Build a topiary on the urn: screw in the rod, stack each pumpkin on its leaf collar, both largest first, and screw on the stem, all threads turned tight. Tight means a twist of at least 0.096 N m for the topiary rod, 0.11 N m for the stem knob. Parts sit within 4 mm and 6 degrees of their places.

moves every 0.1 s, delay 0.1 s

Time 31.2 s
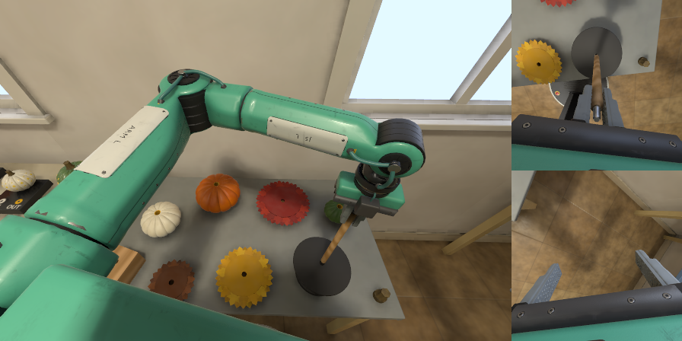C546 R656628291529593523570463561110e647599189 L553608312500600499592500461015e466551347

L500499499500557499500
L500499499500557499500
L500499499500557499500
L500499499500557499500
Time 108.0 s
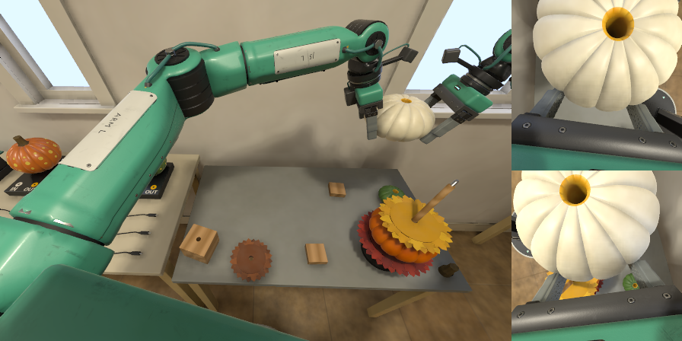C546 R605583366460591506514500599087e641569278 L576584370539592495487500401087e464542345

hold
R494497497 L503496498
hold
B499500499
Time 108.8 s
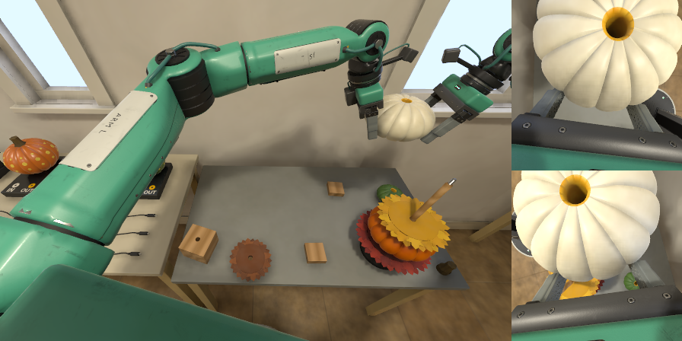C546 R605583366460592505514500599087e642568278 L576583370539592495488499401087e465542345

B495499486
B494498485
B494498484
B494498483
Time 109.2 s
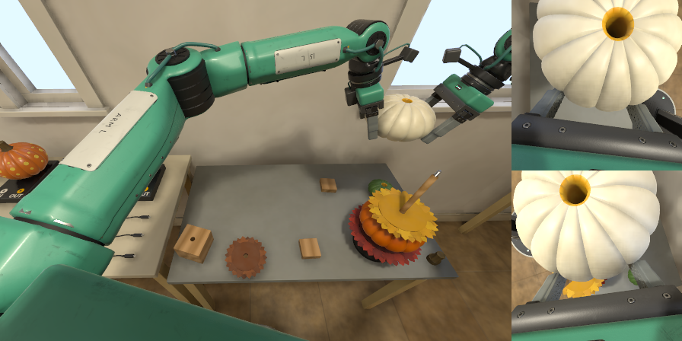C546 R605583366460591505514500599087e641568279 L576583369539592495488500401087e464542345

B494499483
R493497498 B494499483
B494499483
B495498484
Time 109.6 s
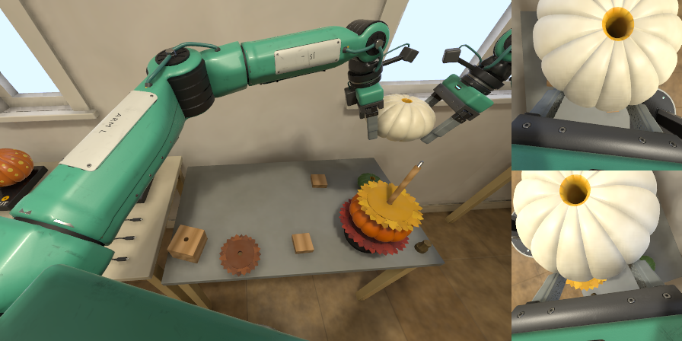C546 R605583366460591505514500599087e641568279 L576583370539592495488500401087e464542345

B495498486
B496499488
B496499491
B498499493
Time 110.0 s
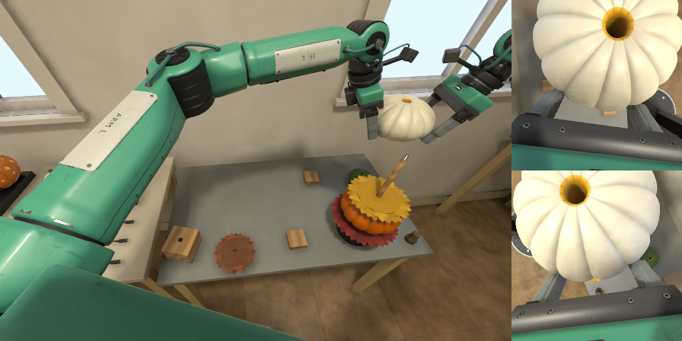C546 R605583366460591505514500599087e641568278 L576584370539592495488500401087e464542345

hold
B499500498
L502496499500499498500 B498500496
B497500492
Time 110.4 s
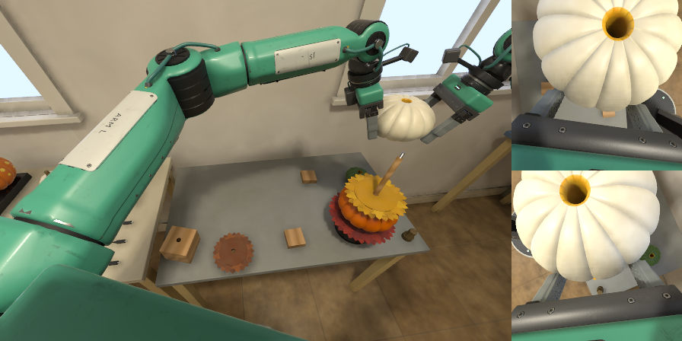C546 R605583366460591505514500599087e641568278 L576584370539592495488500401087e465542345

B496499489
B495498486
L503495498 B495498485
B495499485
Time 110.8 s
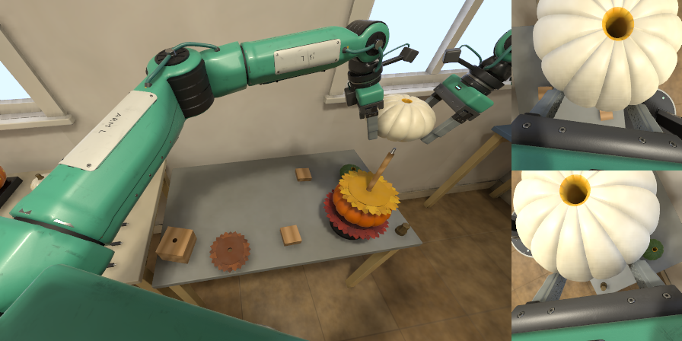C546 R605583366460591505514500599087e641568278 L576583369539592495488500401087e464542345

B495499487
B496499489
B498499493
hold
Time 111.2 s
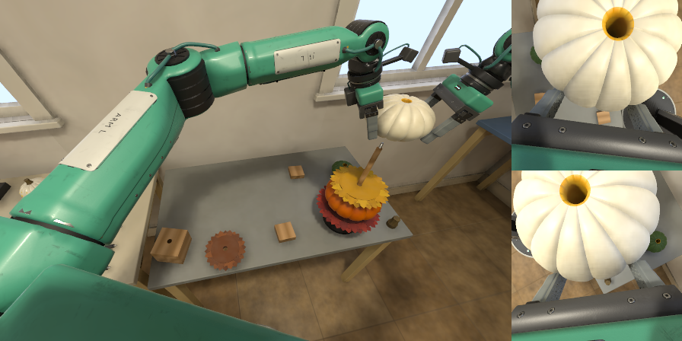C546 R605583366460591506514500599087e641568278 L576583370539592495488500401087e464542345

hold
hold
hold
hold
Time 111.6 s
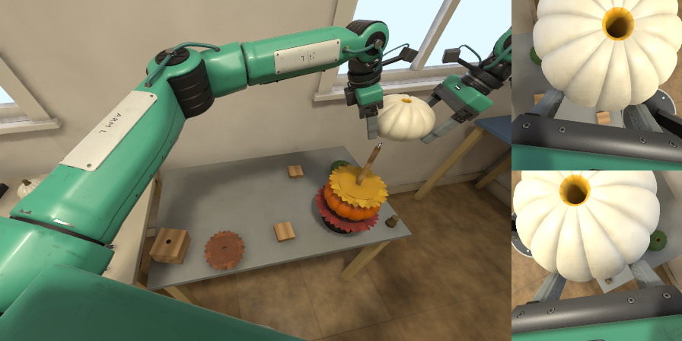C546 R605583366460591505514500599087e642568277 L576584370539592495488500401087e465542345

hold
hold
hold
R491501499 L501500499500499499500
R489507499500498502500 L499505500
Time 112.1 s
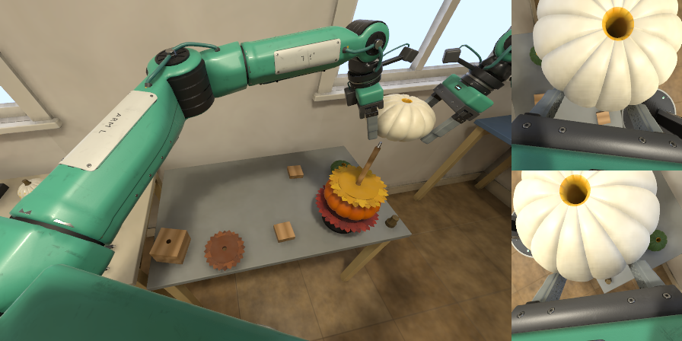C546 R605583366460591506514500599087e642568277 L576583370539592495487500401087e465542345

R487513499 L498511500500499500500
R488516499500498502500 L498514500500499500500
R489516499 L499515499
R491514498 L501513498
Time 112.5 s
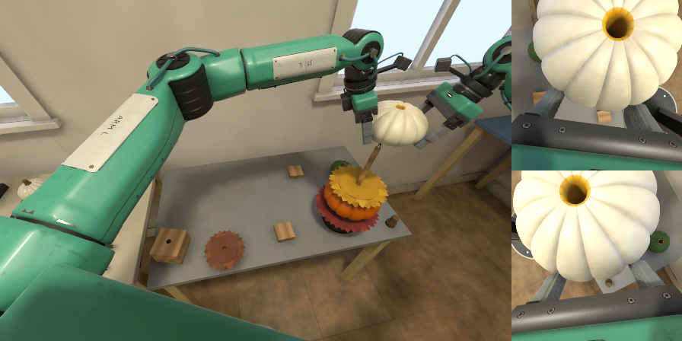C546 R604589367459591505514501599087e642571277 L574589370537593495487499401087e464544345

R492513497 L502512498
R492513497 L503512498
R492513497 L503512498
R492515498 L503514499
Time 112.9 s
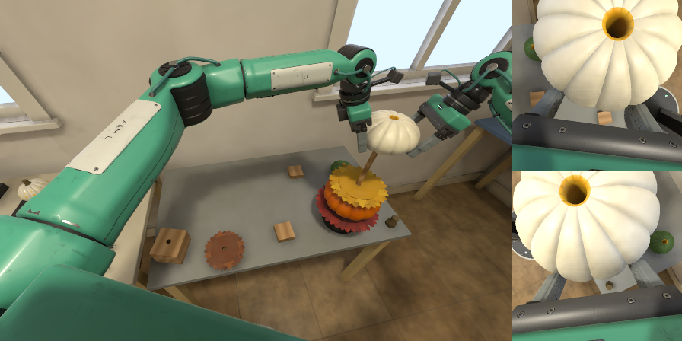C546 R603596367459591505514501599087e642575276 L574596370537593495488499401087e463548346

R492527498 L502526499
R492540498 L503539499
R492547498 L503547499
R492548498 L503547499
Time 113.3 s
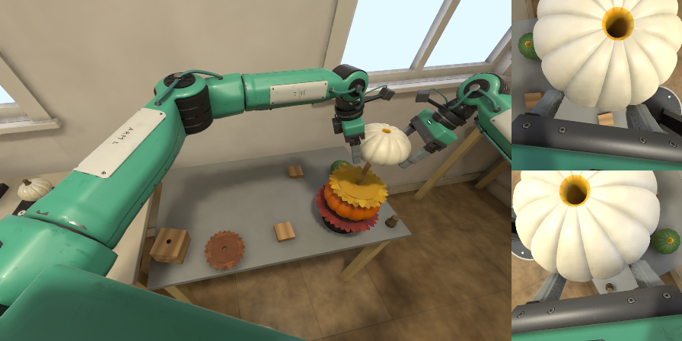C546 R603609367459591505514501599087e642580274 L574608370537593495488499401087e463554347

R492548498 L502547498
R492546498 L502545498
R492537498 L502536499
R492525498 L502525499
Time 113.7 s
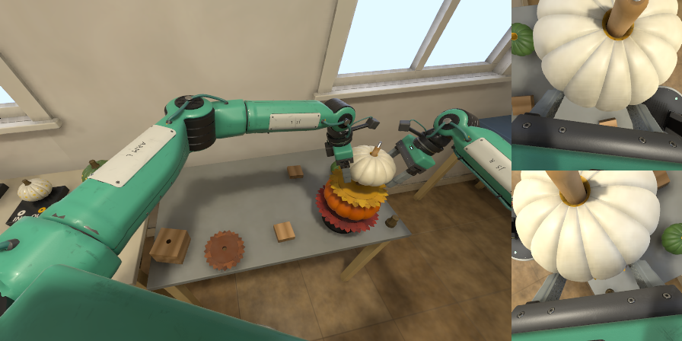C546 R603630367459591505514501599087e641589271 L574629370537593495488499401087e464566346

R492514498 L503514499
R492507498 L502506499
R492501498 L502500499
L502498499
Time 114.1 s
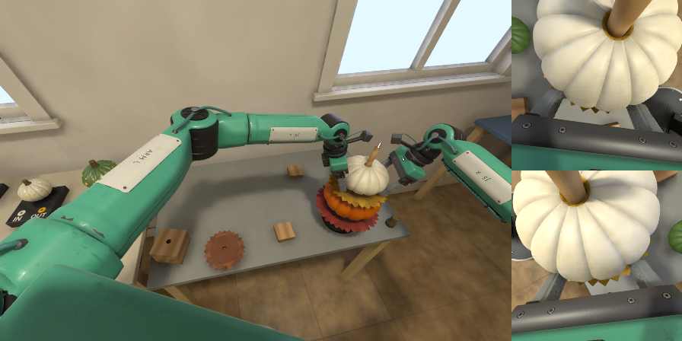C546 R603639367459591505514501599087e640592271 L574638370537593495488499401087e464571346

hold
hold
R498497497 L497497500
R505496496 L491496501
R513494494500499501500 L482494502
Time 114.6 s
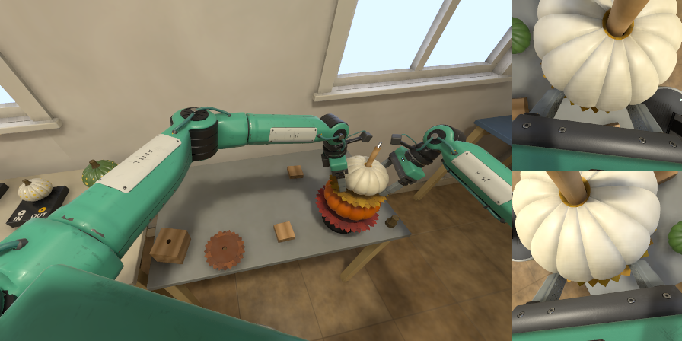C546 R603639367458591505513501599086e640592271 L574638370538592495488499401086e464571346

R519491492499501501500 L477489503500499500500
R519483484497506500500 L481472506500498501500
R517474476494511499500 L487453508499497501500
R513468470493513498500 L490443508499496502500
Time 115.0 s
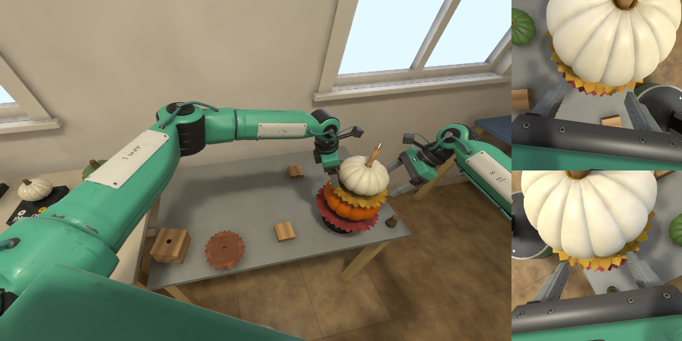C546 R611636363458590504516503599086e644590267 L567633372538592496490500401086e457568348

R510467469493514498500 L491443508499496502500
R506467470492515499500 L489442508499496502500e499468500
R501468472492515499500 L485445506499495502500e494468499
R490469476492516498500 L479449502500495502500
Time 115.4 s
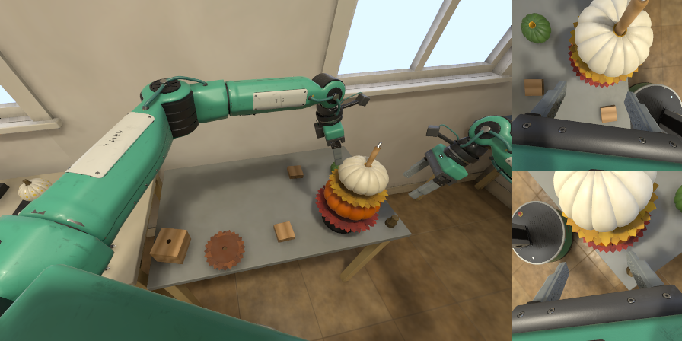C546 R615623351460592504536512593086e650584257 L563610376536593496495498400086e454555349

R478471479491518498500 L472457496500495502500
R464474485491518498500 L464468491499495502500
R453479491492517498478 L458479487499495502478
R446485497492516499500 L456489484499496502500
